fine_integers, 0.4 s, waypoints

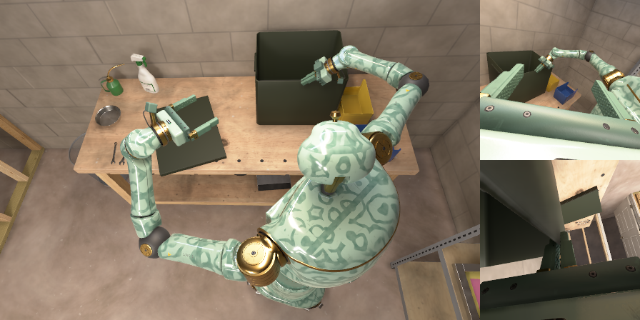R 465 -479 340, 54 53 -65, -70 71 0, 4. L 424 75 670, -10 -99 -7, -99 9 8, 110. Camera -69 326 1327, 39 -29 -87, -68 -73 -6
46507,-47904,33986,-8753,21405,3961,398,42385,7527,67000,12257,-12502,10449,11000

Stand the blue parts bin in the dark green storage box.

42174,-42366,34052,-8901,21355,3978,0,42223,7691,67037,12246,-12503,10466,11000
